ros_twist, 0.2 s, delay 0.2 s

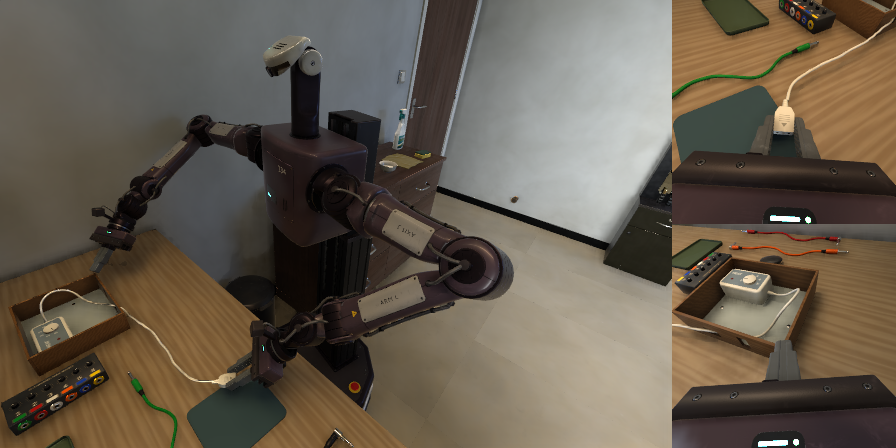R 593 -283 832, 64 51 -57, 62 -79 0, 0. L 382 247 801, 72 -33 -61, -42 -91 0, 25. Base. Camera 478 698 1462, -53 -68 -51, -81 59 6

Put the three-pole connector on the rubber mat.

right_twist: {linear: {x: 0.000, y: 0.000, z: 0.000}, angular: {x: 0.00, y: 0.00, z: 0.00}}
right_gripper: {position: 0.000}
left_twist: {linear: {x: 0.021, y: 0.092, z: -0.031}, angular: {x: 0.00, y: 0.01, z: -0.14}}
left_gripper: {position: 0.000}
cmd_vel: {linear: {x: 0.000, y: 0.000}, angular: {z: 0.00}}
